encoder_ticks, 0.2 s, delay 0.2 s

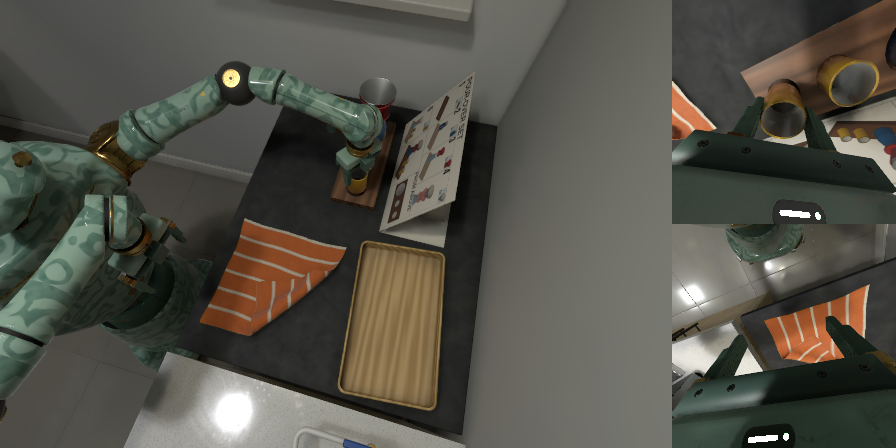R joints 145 4 -93 108 155 -95 128, 345 53 205, 0 0 -100, 0 100 0, 110. L joints -48 134 43 55 151 -95 -3, 619 484 87, -2 -1 -100, 50 87 -2, 54. Torso joints 180. Base. Camera 791 -39 925, -18 39 -90, 92 38 -2
3692,2091,994,3272,3817,964,3506,110,1506,3570,2532,2676,3761,962,2014,54,180,0,0,2048

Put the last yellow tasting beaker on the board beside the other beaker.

3692,2091,994,3272,3817,965,3506,110,1507,3569,2528,2687,3746,977,2018,51,180,0,0,2048
